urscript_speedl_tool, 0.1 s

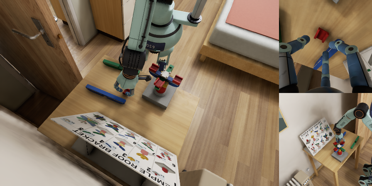R -41 644 386, -16 98 7, -40 0 -91, 41, tips 0 -50 147, 15 8 147, -15 9 147. Camera 709, 4 87 50, 100 -5 0

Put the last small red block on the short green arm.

speedl(in_tool([0.008, 0.004, 0.036, 0.00, 0.00, 0.00]), a=5)
rq_move(182)
set_thumb([0.000, 0.000, 0.000])
set_index([0.000, 0.000, 0.000])
set_middle([0.000, 0.000, 0.000])
